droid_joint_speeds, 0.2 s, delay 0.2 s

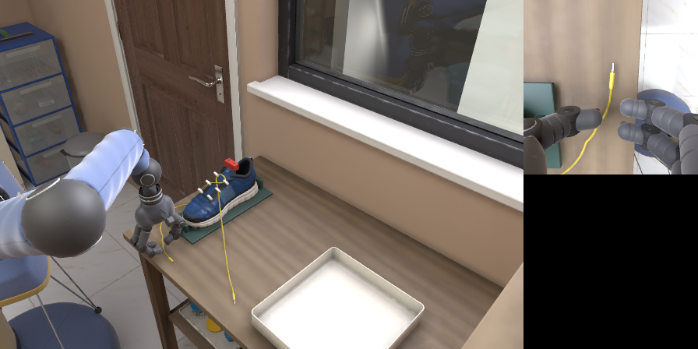R joints 144 51 -131 142 -69 22 -23, 492 -283 30, 1 0 -100, -96 -28 0, 18, tips 0 -21 158, 15 20 161, -15 19 160. Torso joints 399. Base. Camera 374 -1256 961, 33 74 -59, 91 -42 -2

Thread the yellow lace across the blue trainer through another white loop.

[-0.03, -0.04, 0.01, 0.00, 0.02, -0.02, 0.17, 0.88, 0.000, 0.000, 0.000, 0.000, 0.000, 0.000, 0.000, 0.000, 0.000, 0.000, 0.000, 0.000, 0.00]
